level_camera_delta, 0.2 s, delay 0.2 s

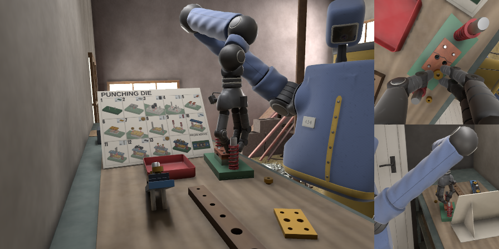R 134 190 776, 1 100 0, 73 0 68, 12, tips 0 -18 175, 15 17 178, -15 16 177. Camera 281, 0 15 99, 100 3 0

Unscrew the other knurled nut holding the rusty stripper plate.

R499497501500537500507t500497499i500504499m500504500
